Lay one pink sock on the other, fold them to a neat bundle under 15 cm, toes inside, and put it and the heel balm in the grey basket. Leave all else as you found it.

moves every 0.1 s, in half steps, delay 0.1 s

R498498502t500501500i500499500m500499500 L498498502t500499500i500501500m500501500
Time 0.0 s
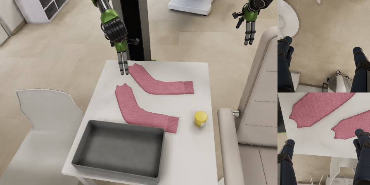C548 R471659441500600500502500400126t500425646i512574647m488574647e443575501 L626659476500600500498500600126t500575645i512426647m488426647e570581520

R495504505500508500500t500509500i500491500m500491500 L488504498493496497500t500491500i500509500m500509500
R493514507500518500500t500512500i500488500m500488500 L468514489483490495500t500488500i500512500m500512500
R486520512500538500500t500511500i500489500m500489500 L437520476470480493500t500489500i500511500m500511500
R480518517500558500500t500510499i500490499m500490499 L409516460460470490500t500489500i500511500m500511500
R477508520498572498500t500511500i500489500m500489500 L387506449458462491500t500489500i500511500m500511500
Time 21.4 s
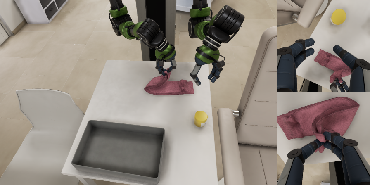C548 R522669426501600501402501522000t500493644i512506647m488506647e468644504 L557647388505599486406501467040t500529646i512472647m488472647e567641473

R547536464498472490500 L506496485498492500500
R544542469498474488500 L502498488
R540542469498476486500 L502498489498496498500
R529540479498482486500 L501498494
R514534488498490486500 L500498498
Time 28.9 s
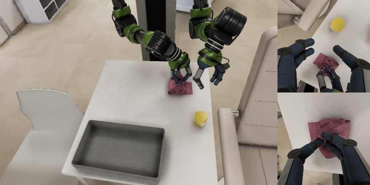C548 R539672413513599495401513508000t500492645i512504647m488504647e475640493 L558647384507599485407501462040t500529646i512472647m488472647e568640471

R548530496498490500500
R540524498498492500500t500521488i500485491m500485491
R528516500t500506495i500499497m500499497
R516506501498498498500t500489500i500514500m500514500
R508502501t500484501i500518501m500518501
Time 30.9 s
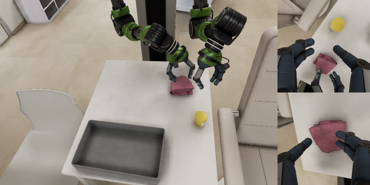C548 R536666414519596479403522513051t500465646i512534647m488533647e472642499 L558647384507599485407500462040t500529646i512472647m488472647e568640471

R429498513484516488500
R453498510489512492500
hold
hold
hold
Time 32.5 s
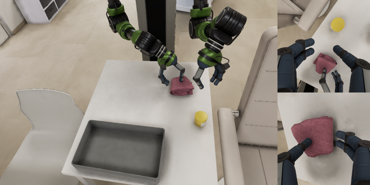C548 R530678419525592469406530516051t500465646i512534647m488534647e462647516 L558647384507599485407501462040t500529646i512472647m488472647e568640470

R502526502t500505500m500495500
R506512501t500505500i500495500m500495500
R508502501t500505500i500494500m500495500
R510498500t500505500i500494500m500495500
R510498498t500506500i500494500m500495500
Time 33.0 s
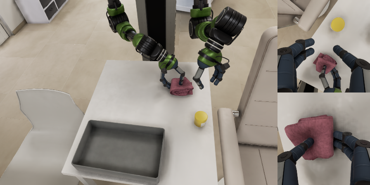C548 R531682419525592469406530516040t500470646i512527647m488528647e462647516 L558647384507599485407501462040t500529646i512472647m488472647e568640470

R510500498t500506500i500494500m500495500
R508500499t500506500i500494500m500495500
R508500501t500506500i500494500m500494500
R508500501t500506500i500494500m500494500
R508500501t500506500i500494500m500494500
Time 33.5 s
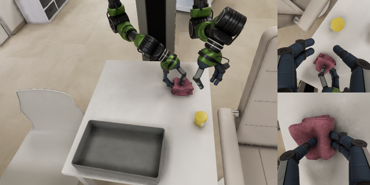C548 R533682419524592469406530516025t500478646i512519647m488521647e463647515 L558647384507599485407501462040t500529646i512472647m488472647e568640470

R506500501t500506499i500494499m500494499
R504502501t500507499i500493499m500494499
Ri500494500m500494500
Rt500501500i500494500
Ri500493500m500494500
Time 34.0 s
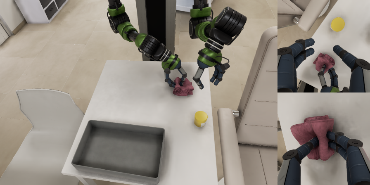C548 R534682418524592469406530516015t500482646i512513648m488515647e464646514 L558647384507599485407501462040t500529646i512472647m488472647e568640470

Ri500492499m500493499
Ri500492499m500493499
Ri500491498m500493499
Ri500491498m500493499
Rm500492499
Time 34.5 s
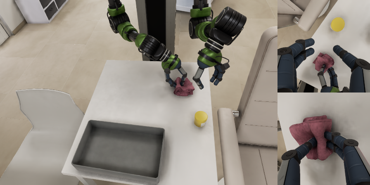C548 R534682418524592469406530516013t500479647i512508648m488511648e464647514 L558647384507599485407501462040t500529646i512472647m488472647e568640470

R500492502i500497499m500492499
R502476502m500492498
R506460501t500510496i500491496m500492496
R508448501t500520492i500484492m500486493
R508440499t500528487i500477488m500480489
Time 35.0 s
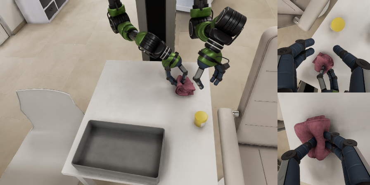C548 R535678418524592469406530516010t500479646i512506648m488506648e464646514 L558647384507599485407501462040t500529646i512472647m488472647e568640470

R504436497t500528487i500477488m500479489
R497434494
R488434490t500527487
R477432481
R463432473
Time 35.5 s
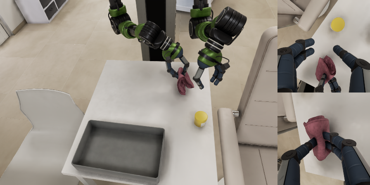C548 R534663417524592469406530516007t500481646i512504647m488506647e466646510 L558647384507599485407501462040t500529646i512472647m488472647e568640470

R461438472
R466452477
R477468485
hold
R494494501
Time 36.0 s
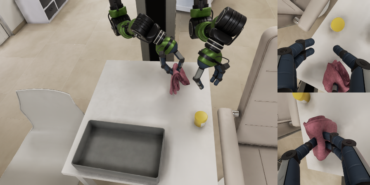C548 R528652411524592469406530516007t500481645i512504647m488506647e467644503 L558647384507599485407501462040t500529646i512472647m488472647e568640470

hold
R498498502
hold
hold
hold
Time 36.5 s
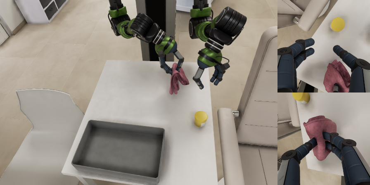C548 R527652411524592469406530516007t500481645i512504647m488506647e467644503 L558647384507599485407501462040t500529646i512472647m488472647e568640471

R490492487500502500500 L494498501t500503500i500497500m500496500
R477484469500504500500 L488500502498500502500t500512500i500488500m500488500
R458474442500506498500 L484502499t500518500i500481500m500482500
R443466422500508498500 L481506497498502502500i500484500
R433460408500510500500 L485508492498504500500
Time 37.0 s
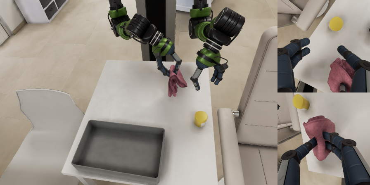C548 R523649404524592469407531518007t500481645i512504647m488506647e467643499 L556647383506599485407499462066t500542646i512459647m488459647e567640471

R427458400500512500500 L490510489496504501500m500496500
R425462397500512500500 L494510489496504503500
R422468395500512500500 L494510491496504503500
R422474395500510500500 L494510491496504503500
R422482393500510500500 L494510491496506501500
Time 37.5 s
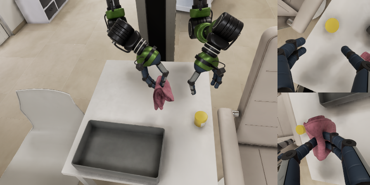C548 R506641381521592467409531527007t500481645i512504647m488506647e466636481 L554650381504598482406497465077t500548646i512453647m488453647e567640471

R422488393498512500500 L494510489496506503500
R420494391498512500500 L494510489
R422500393498512500500 L494510489496504503500
R425508397500512500500 L494510489496504501500
R433526408500510500500 L494510489496504501500
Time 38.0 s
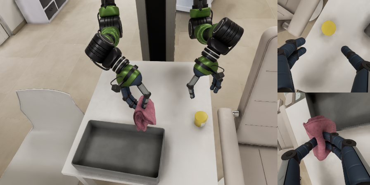C548 R488640355519592466411531534007t500481645i512504647m488506647e460624464 L553653378502598480405495469077t500548646i512453647m488453647e567640471

R441546420498510500500 L494510489496504503500
R449564435498508498500 L494510491496506503500
R455574448498506500500 L494510491
R457576470498504500500 L494510491496504501500
R454572491498504500500 L494510489496504501500
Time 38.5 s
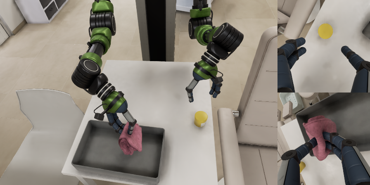C548 R475653339517592465413531539007t500481645i512504647m488506647e455612452 L551656375500597478404493473077t500548646i512453647m488453647e567640470

R453566510 L494512489496504503500
R451560520 L494510489496504503500
R451558526 L494510489496506503500
R452554528 L494510491
R454550528 L494512491496504501500
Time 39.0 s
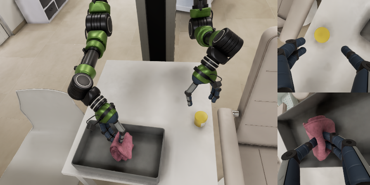C548 R464667341517592464414531540007t500481645i512504647m488506647e450613453 L550658371497597475403491476077t500548646i512453647m488453647e567639470

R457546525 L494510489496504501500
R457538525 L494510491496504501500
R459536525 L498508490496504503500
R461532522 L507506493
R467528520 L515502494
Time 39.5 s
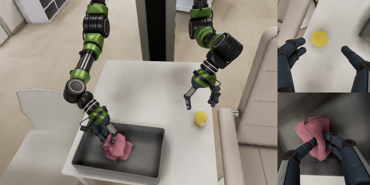C548 R454678346516592464414531540007t500481645i512504647m488506647e446616457 L549661369495596473403490479077t500548646i512453647m488453647e567639469

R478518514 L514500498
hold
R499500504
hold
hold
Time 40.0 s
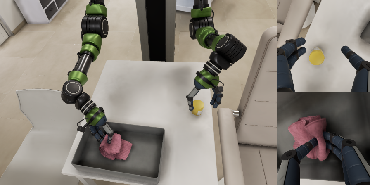C548 R451681348517592464414531540007t500481645i512504648m488506647e444617458 L551661368495596473403489480077t500548646i512453647m488453647e568639468

L500498502
hold
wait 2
L491498520498502500500
L482498541
L482500562498502498500
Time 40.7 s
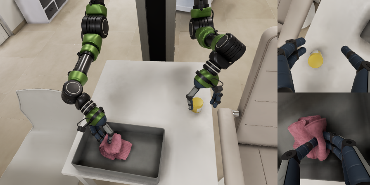C548 R451681348517592464414531540007t500481645i512504648m488506647e444617458 L551661369495596472403489480077t500548646i512453647m488453647e568639469

L491500570496500499500
R499498504 L499504571
Ri500478488m500480489 L506508566496500501500
R495500505t500518492i500489493m500489493 L507518545
R491500508t500502498i500509498m500508498 L508530525
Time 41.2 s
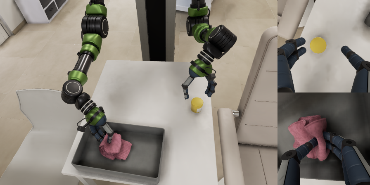C548 R451681348517592464414531540007t500481645i512505648m488506647e444617458 L550662384495595469402489481077t500548646i512453647m488453647e567644483

R489500508t500490500i500517498m500518499 L508538509
R489498508t500487501i500521499m500521499 L506540501
R489492508t500487501i500521499m500520499 L504538499
R489482510t500490501i500511500m500509500 L502538498
R490462514m500502501 L502534500
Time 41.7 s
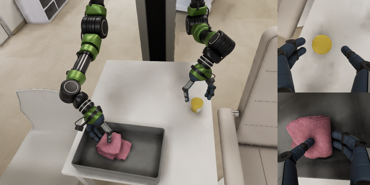C548 R448681349517592464414531540042t500470645i512528646m488530646e443618459 L551671386495595470402489481077t500548646i512453647m488453647e567645488

R490444516t500499501i500499501 L502530500
R491432518t500503500 L502528500
R493428517t500504500m500499500 L500526500
R495436517 L500524500
R494446515 L500520500
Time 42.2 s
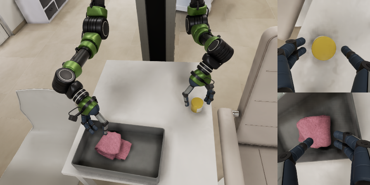C548 R446668352516592464414531540043t500469646i512529647m488529647e442622464 L551678385495595469402489481077t500548646i512453647m488453647e567646490

R496466511 L500512500
hold
hold
hold
R501496504 Lt500499500i500501500
R498492512 Lt500491500i500509500m500509500
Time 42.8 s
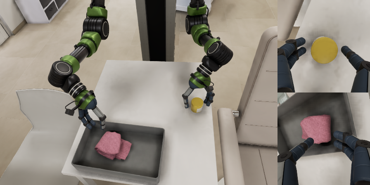C548 R446662354516592464414531540043t500469646i512529647m488529647e442623465 L551680385495595469402489481077t500548646i512453647m488453647e567646490

R494486525 Lt500488500i500512500m500511500
R492482538 Lt500488500i500512500m500512500
R491478542 Lt500488500i500512500m500512500
R491480544 Lt500496500i500503500m500503500
R491478544 Lt500496499i500503499m500504499
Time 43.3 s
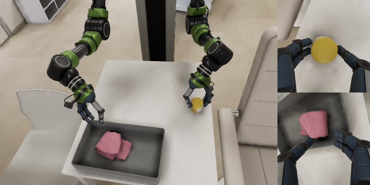C548 R444659360516592464414531540043t500469646i512529647m488529647e442627469 L551680385495595469402489481048t500533646i512468647m488467647e567646490

R491480544 Lt500493498i500505499m500506499
R491478544 Lt500487497i500509498m500510498
R491478544
R491480544 Lt500487497i500510498m500512497
R492480542
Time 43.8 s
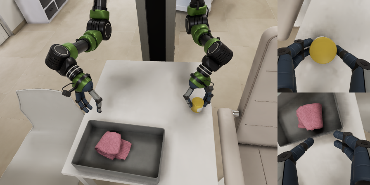C548 R442654370516592464414531540043t500469646i512529647m488529647e442632476 L551680385495595469402489481043t500529645i512470646m488468647e567646490

R494484535 L500496502
R496488523 L498488502i500510498m500512498
R498494512 L496476501500502500500
L487460492
L477448483
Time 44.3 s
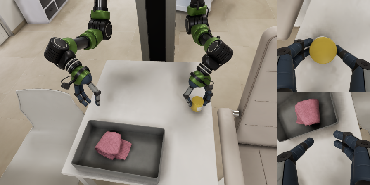C548 R441652375516592464414531540043t500469646i512529647m488529647e442634480 L551678385495595469402489482043t500529645i512470646m488468647e567646490

L466434477
L461428474
L466432477
L473446482
L484466490
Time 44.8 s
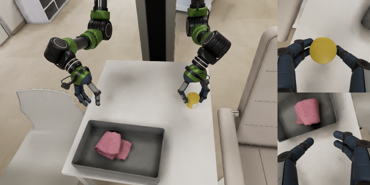C548 R441652375516592464414531540043t500469646i512529647m488529647e442634480 L543664379495595470402489482043t500529645i512470646m488468647e566644481

R500498502
hold
L500498502
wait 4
L502500502
hold
hold
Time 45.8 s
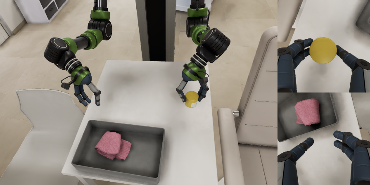C548 R441652375516592464414531540043t500469646i512529647m488529647e442634480 L542661378495595470402489482043t500529645i512470646m488468647e565643478

hold
L487498492
L470496478
L449496462
L433496448
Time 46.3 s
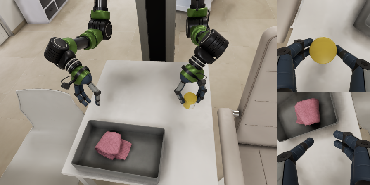C548 R441652375516592464414531540043t500469646i512529647m488529647e442634480 L539661376495595470402489482043t500529645i512470646m488468647e565642477

L419496440
L415494437
L413494435498498502500
L413494435
L413494435
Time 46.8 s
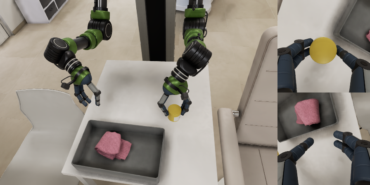C548 R441652375516592464414531540043t500469646i512529647m488529647e442634480 L520661361495595470402489481043t500529645i512470646m488468647e558636464

L413494435
L415494435
L415496437
L419502440
L429512449
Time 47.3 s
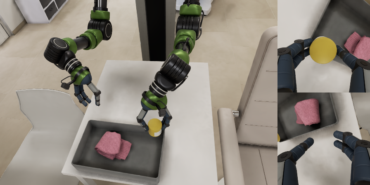C548 R441652375516592464414531540043t500469646i512529647m488529647e442634480 L500661346495595470403488481043t500529645i512470646m488468647e548625449

L452532465
L475550482
L491562495
L500560500
L502548502
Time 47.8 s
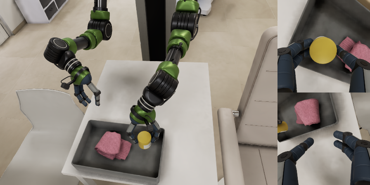C548 R441652375516592464414531540043t500469646i512529647m488529647e442634481 L491671340495595470403488481043t500529645i512470646m488468647e542616442

L502536502t500489498i500511498
L502526502500500500500
L503520504
L503512504
hold
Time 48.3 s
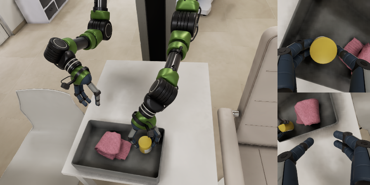C548 R441652375516592464414531540043t500469646i512529647m488529647e442634481 L492678339494595470403488481043t500530645i512471646m488469647e542615441

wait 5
L501496504
hold
hold
hold
Lt500494499i500505499m500506499
Lt500501500i500501500m500501500
Lt500501500i500498500m500498500
L502498502t500502500i500497500m500497500
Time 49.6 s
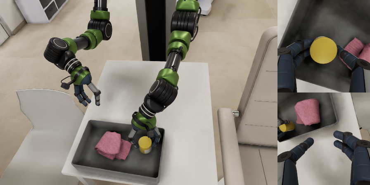C548 R441652375516592464414531540043t500469646i512529647m488529647e442634480 L492679339494595470403488481044t500531645i512470646m488469647e542615441

Lt500503500i500496500m500496500
Lt500508500i500492500m500493500
Lt500512500i500490500m500491500
Lt500509500
Li500495500
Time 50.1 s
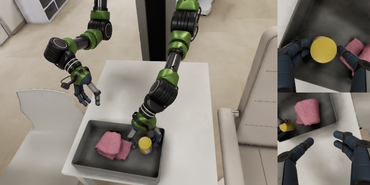C548 R441652375516592464414531540043t500469646i512529647m488529647e442634481 L492679339494595470403488481060t500539645i512462647m488461647e542614440

hold
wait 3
L501500504
hold
hold
R504498499 L503488504
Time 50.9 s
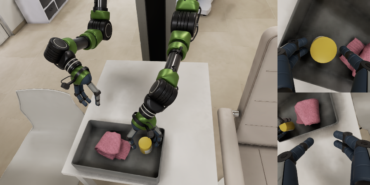C548 R441652375516592464414531540043t500469646i512529647m488529647e442634480 L492679339494595470403488481069t500544645i512458646m488457647e542614440

R507498493500500502500 L503470506
R514498486501500504500 L503450508
R517498481 L504434512
R523498476499498504500 L506424513
R524500470499498506500 L509420517
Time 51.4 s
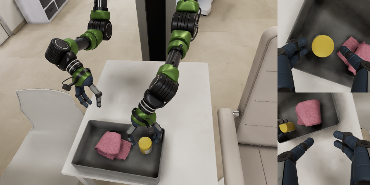C548 R443652373515592465413530540043t500469646i512529647m488529647e443633479 L492672340494595470403488481069t500544645i512458646m488457647e542617442

R530506463499498508500 L519424527
R537516454500500510500 L533428539
R547524442500498512500 L551440555
R554532433498498514500 L568450568
R557538428498498514500 L575460577
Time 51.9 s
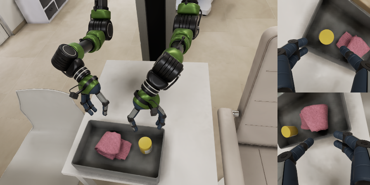C548 R450655363510593465411524539043t500469646i512529647m488529647e446629472 L497655347494595469403488481069t500544645i512458646m488457647e545623448

R557540428498498514500 L578464581
R550536435500498512500 L570470572
R540528449500498510500 L556476558
R527518467499500506500 L537484539
R512508486499500504500
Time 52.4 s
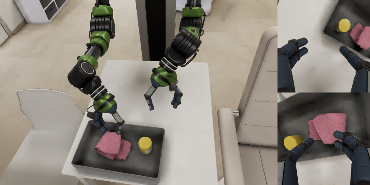C548 R461663348501594465409515538043t500469646i512529647m488529647e452620460 L513648363494595469403488481069t500544645i512458646m488457647e554633460

hold
hold
L500500502
hold
hold
hold
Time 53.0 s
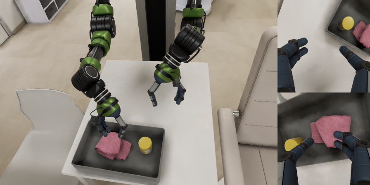C548 R463665345499594465408513538043t500469646i512529647m488529647e453619458 L515647365494595470403488481069t500544645i512458646m488457647e555634461

R500496502
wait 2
R502510498
R501526494498500500500
R500540490
R500546490
R501544494
